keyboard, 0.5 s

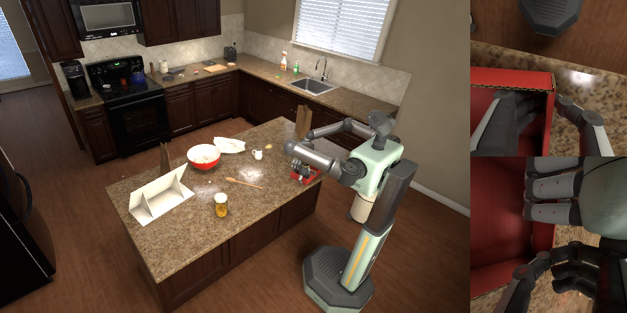R 457 1327 1627, -35 72 -60, -35 -70 -62, 0, tips 0 12 138, 23 11 108, 0 11 108, -23 11 108. L 508 1369 1561, 0 100 1, -70 0 -71, 5, tips 0 11 143, 23 -12 145, 0 -12 145, -23 -12 145. Base. Camera 2303, 0 59 81, 100 0 0

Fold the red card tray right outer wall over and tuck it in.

R> d1 f3 w1 z9 thumb 0 -11 3 L> x5 thumb 0 -1 0 index 0 2 -1 middle 0 1 0 ring 0 3 0
